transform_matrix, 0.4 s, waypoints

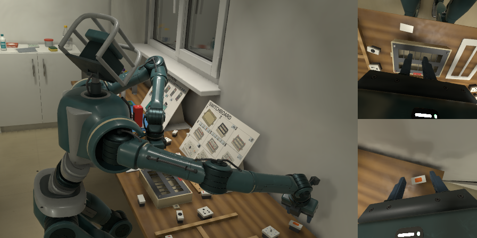R 667 -438 70, 47 24 -85, 46 -89 0, 62. L 234 -69 138, 0 -1 -100, 9 100 0, 26. Base. Camera -194 -1115 814, 41 83 -38, 91 -41 9
right matrix: 0.757 0.458 0.465 0.667 0.391 -0.889 0.239 -0.438 0.523 0.001 -0.852 0.070; gripper: 0.062
left matrix: -0.996 0.093 0.003 0.234 0.093 0.996 -0.005 -0.069 -0.004 -0.005 -1.000 0.138; gripper: 0.026
base: 0.000 0.000 0.000

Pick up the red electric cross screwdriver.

left matrix: -0.980 -0.197 -0.005 0.251 -0.196 0.979 -0.047 0.006 0.014 -0.046 -0.999 0.192; gripper: 0.037
